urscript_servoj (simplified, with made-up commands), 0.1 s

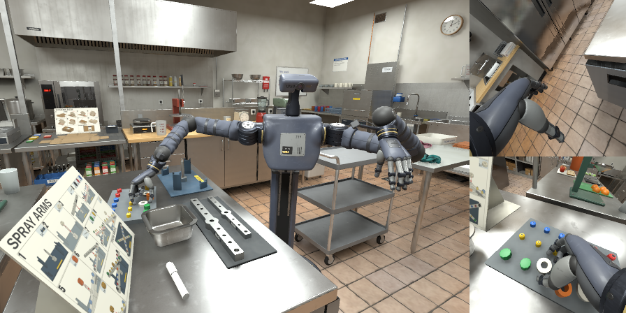R joints 62 106 -81 99 62 -36 87, 428 -657 933, 38 18 -91, 43 -90 -1, 31, tips 15 15 125, 15 78 125, 6 44 74, -10 40 67, -22 39 60. L joints 80 49 -52 107 62 -97 47, 563 237 1104, 0 0 -100, -100 0 0, 96, tips 15 12 123, 21 -106 124, 4 -106 125, -13 -107 122, -28 -104 102. Torso joints 667. Base. Camera 1385 -203 1392, -96 -7 -26, -7 100 1
right: servoj([1.0846, 1.8489, -1.4149, 1.7282, 1.0738, -0.6316, 1.5171])
right: rq_move(174)
right: set_thumb([0.015, 0.015, 0.125])
right: set_index([0.015, 0.078, 0.125])
right: set_middle([0.006, 0.044, 0.074])
right: set_ring([-0.010, 0.040, 0.067])
right: set_little([-0.022, 0.039, 0.060])
left: servoj([1.3960, 0.8554, -0.9095, 1.8754, 1.0858, -1.6993, 0.8134])
left: rq_move(0)
left: set_thumb([0.015, 0.012, 0.123])
left: set_index([0.021, -0.106, 0.124])
left: set_middle([0.004, -0.106, 0.125])
left: set_ring([-0.013, -0.107, 0.122])
left: set_little([-0.028, -0.104, 0.102])
set_torso([0.667])
set_base([0.000, 0.000, 0.0000])

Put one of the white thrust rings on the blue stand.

right: servoj([1.0809, 1.8438, -1.4243, 1.7231, 1.0644, -0.6199, 1.5266])
right: set_thumb([0.015, 0.016, 0.125])
right: set_middle([0.006, 0.044, 0.075])
right: set_little([-0.021, 0.039, 0.060])
left: servoj([1.3962, 0.8544, -0.9100, 1.8749, 1.0853, -1.6996, 0.8135])
set_base([0.000, 0.000, -0.0003])
